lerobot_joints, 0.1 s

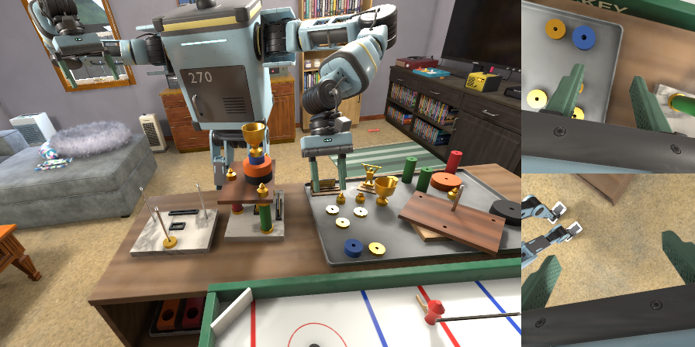R joints 110 66 -67 123 110 -98 -1, 361 -266 1201, 13 22 -97, 88 -47 1, 110. L joints 113 68 -122 105 60 -52 -115, 514 437 954, 47 13 -87, 25 -97 0, 50. Torso joints 498. Base. Camera 1020 423 1301, -82 -25 -52, -23 97 -10
{"right_j1.pos": 109.7, "right_j2.pos": 66.3, "right_j3.pos": -66.8, "right_j4.pos": 123.4, "right_j5.pos": 109.7, "right_j6.pos": -97.8, "right_j7.pos": -0.5, "right_grip.pos": 100, "left_j1.pos": 112.9, "left_j2.pos": 68.3, "left_j3.pos": -121.6, "left_j4.pos": 104.6, "left_j5.pos": 60.0, "left_j6.pos": -52.3, "left_j7.pos": -115.3, "left_grip.pos": 46, "t1.pos": 498.2, "forward.pos": 0.0, "left.pos": 0.0, "turn_left.pos": 0.0}

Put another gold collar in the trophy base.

{"right_j1.pos": 109.6, "right_j2.pos": 66.3, "right_j3.pos": -66.9, "right_j4.pos": 123.3, "right_j5.pos": 109.6, "right_j6.pos": -97.7, "right_j7.pos": -0.6, "right_grip.pos": 100, "left_j1.pos": 108.1, "left_j2.pos": 72.0, "left_j3.pos": -123.0, "left_j4.pos": 104.3, "left_j5.pos": 54.9, "left_j6.pos": -46.8, "left_j7.pos": -114.7, "left_grip.pos": 46, "t1.pos": 498.3, "forward.pos": 0.0, "left.pos": 0.0, "turn_left.pos": 0.0}
